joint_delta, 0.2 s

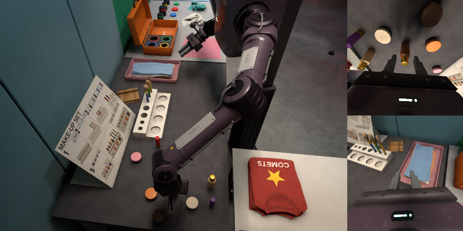R joints 28 86 -131 136 71 -13 -140, 258 -267 170, 81 14 -57, 17 -99 -1, 26. L joints 80 65 -121 57 -60 37 -19, 410 506 95, -10 -36 -93, 97 -26 0, 47. Torso joints 832. Base. Camera 442 918 963, -7 -67 -74, -99 14 -3

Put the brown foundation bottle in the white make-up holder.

L474490507496522499513500 B500500500
